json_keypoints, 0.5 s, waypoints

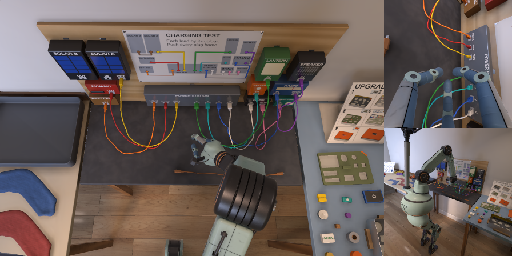R 499 35 880, 54 59 -59, 84 -33 43, 22, tips 0 -19 146, 17 9 146, -16 9 146. Base. Camera 178 31 1877, 35 2 -94, 9 -100 1
{"arm": {"points": [433.7, -35.8, 951.1, 481.4, 42.4, 870.7, 516.2, 28.5, 888.7], "thumb": [0.0, -19.2, 145.8], "index": [16.6, 9.5, 145.5], "middle": [-15.9, 8.8, 145.8]}, "base": [0.0, 0.0, 0.000]}

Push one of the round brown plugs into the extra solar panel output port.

{"arm": {"points": [385.2, -62.2, 935.5, 396.5, 29.2, 855.5, 436.7, 29.4, 873.6], "thumb": [0.0, -20.0, 146.7], "index": [17.5, 10.2, 146.3], "middle": [-17.2, 10.1, 146.6]}}
